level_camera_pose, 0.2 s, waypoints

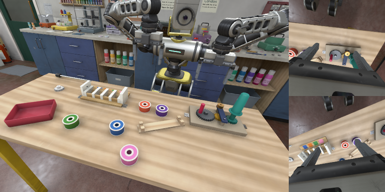R 24 201 602, 0 100 0, 93 0 -37, 110. L 318 255 544, 0 100 0, 93 0 -36, 110. Base. Camera 411, 3 56 83, 100 -5 0
R506550401500600500593500463110 L580564386500600500593500464110 B500500500

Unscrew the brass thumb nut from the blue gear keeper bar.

B531501562
